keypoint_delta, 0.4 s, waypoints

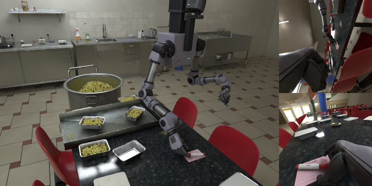R 307 813 970, 67 74 -6, -17 7 -98, 39, tips 15 9 124, 24 83 125, 5 43 74, -11 40 66, -27 38 59. L 680 666 1344, 24 57 -79, 85 27 45, 0, tips 21 -44 80, 20 -47 124, 5 -43 75, -11 -40 66, -27 -38 60. Base. Camera 1599, 1 40 92, 100 -1 0

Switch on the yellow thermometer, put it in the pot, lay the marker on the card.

R465410496499501496497499496t500500500i500500500m500500499r500500500l500500500 L500500500t500500500i500500500m500500500r500500500l500500501 B500500500
